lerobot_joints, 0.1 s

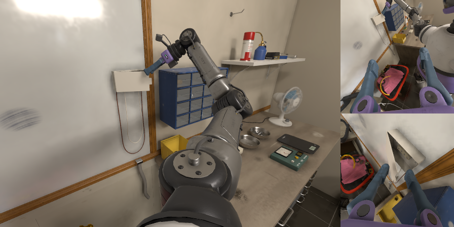R joints 87 112 -43 70 -71 86 -32, 265 -775 1314, 83 -4 -56, -5 -100 0, 40. L joints 76 28 -19 109 -56 86 -9, 336 87 1374, -22 -91 -34, -97 23 1, 100. Torso joints 269. Camera 56 -92 1396, 16 -91 -38, -99 -17 0
{"right_j1.pos": 87.1, "right_j2.pos": 111.6, "right_j3.pos": -43.3, "right_j4.pos": 69.7, "right_j5.pos": -71.1, "right_j6.pos": 86.1, "right_j7.pos": -32.2, "right_grip.pos": 40, "left_j1.pos": 76.4, "left_j2.pos": 28.3, "left_j3.pos": -19.4, "left_j4.pos": 109.3, "left_j5.pos": -56.1, "left_j6.pos": 85.7, "left_j7.pos": -9.0, "left_grip.pos": 100, "t1.pos": 268.8}

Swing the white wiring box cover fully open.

{"right_j1.pos": 90.5, "right_j2.pos": 110.9, "right_j3.pos": -49.7, "right_j4.pos": 73.1, "right_j5.pos": -71.6, "right_j6.pos": 81.8, "right_j7.pos": -30.4, "right_grip.pos": 40, "left_j1.pos": 76.5, "left_j2.pos": 28.2, "left_j3.pos": -19.4, "left_j4.pos": 109.3, "left_j5.pos": -56.1, "left_j6.pos": 85.7, "left_j7.pos": -8.9, "left_grip.pos": 100, "t1.pos": 268.4}
